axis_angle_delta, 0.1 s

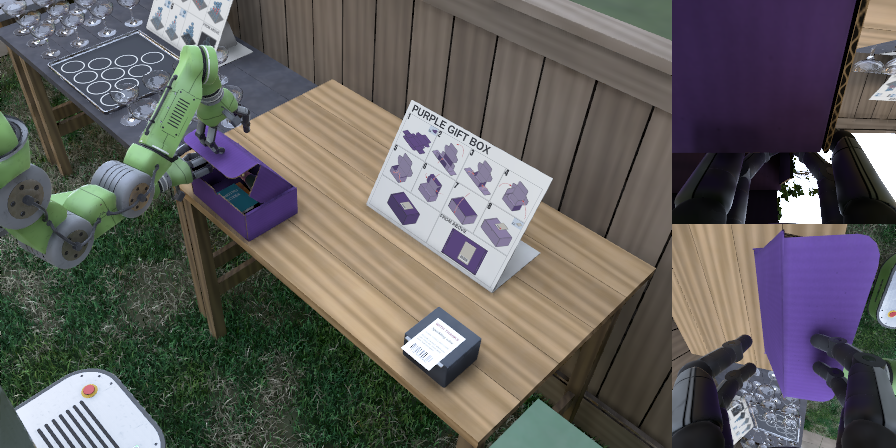R 633 -35 1016, 28 13 -95, -96 1 -29, 64, tips 19 -43 147, 18 37 146, -18 43 147, -18 -43 147. L 645 75 904, 100 6 1, -6 100 -4, 0, tips 19 10 146, 18 -3 144, -18 -5 145, -18 7 145. Base. Camera -127 -1215 2033, 50 53 -69, 72 -69 0

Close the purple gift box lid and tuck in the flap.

right position: 1.1 0.1 -3.4; rotation: 0.06 1.00 0.06 7.9; gripper: 7.3; thumb: 0.0 0.0 0.0; index: 0.0 0.9 0.1; middle: 0.0 0.0 0.0; ring: 0.0 0.0 0.0
left position: 0.1 0.0 0.1; rotation: -0.01 0.97 0.25 0.3; gripper: 0.1; thumb: 0.0 -2.0 -1.1; index: 0.0 3.2 -2.4; middle: 0.0 3.1 -2.1; ring: 0.0 -3.6 -2.6
base: 0.0 0.0 0.0
